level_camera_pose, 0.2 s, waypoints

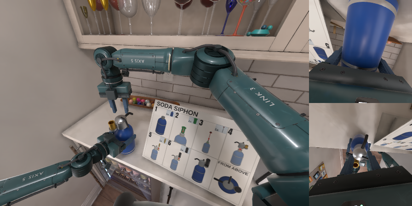R -146 273 351, 2 100 -1, 100 -2 -7, 41. L -144 421 351, 52 21 83, -85 0 53, 90. Base. Camera 527, 0 56 83, 100 0 0
R464568338502600499600498493041 L464605338552521583415500553090 B500500500

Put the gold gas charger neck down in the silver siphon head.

R468569346506600500600494498034 L464605338552521583415499553075
